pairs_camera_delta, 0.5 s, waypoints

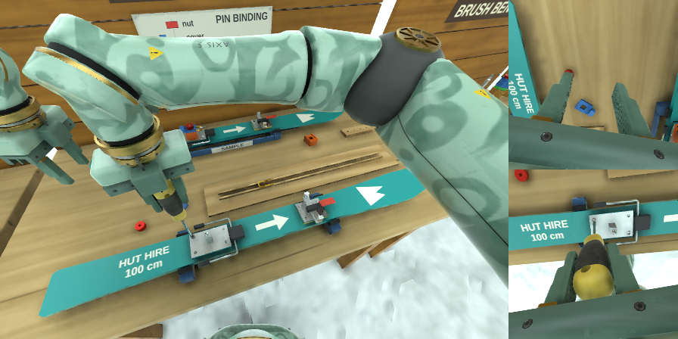R -146 53 335, 0 66 75, 91 -31 28, 33. L -391 -1 415, -1 66 75, -2 -75 66, 46. Base. Head 0 49. Camera 507, 0 -66 -75

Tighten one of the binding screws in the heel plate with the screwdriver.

R: position x=+0 y=+4 z=+3 rotation rx=+0.2 ry=-45.1 rz=-51.1 grip=-33 | L: position x=+0 y=+0 z=+1 | base forward=+0 left=+0 turn_left=+0.0
